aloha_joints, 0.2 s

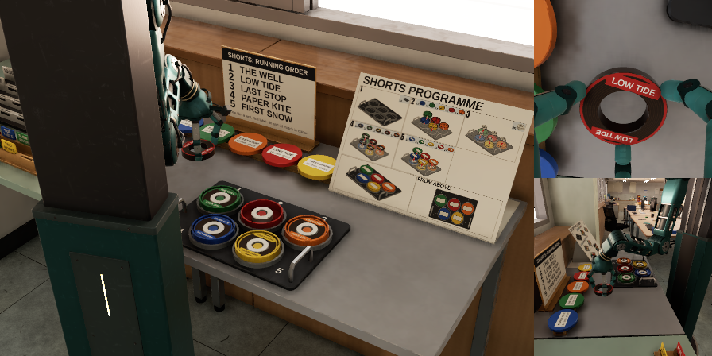R joints -17 7 104 -32 -86 -129, 453 53 66, 0 0 -100, -78 62 0, 82, tips 0 -49 152, 43 25 152, -43 25 153. Torso joints 717. Base. Camera -1024 -560 954, 81 24 -53, 26 -96 -2
[-0.298, 0.117, 1.813, -0.563, -1.500, -2.254, 0.55, 0.000, -0.049, 0.152, 0.043, 0.025, 0.152, -0.043, 0.025, 0.153, 0.717, 0.000, 0.000, 0.000]

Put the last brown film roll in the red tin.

[-0.284, 0.099, 1.856, -0.581, -1.544, -2.230, 0.45, 0.000, -0.040, 0.152, 0.030, 0.018, 0.151, -0.030, 0.017, 0.151, 0.718, 0.000, 0.000, 0.000]
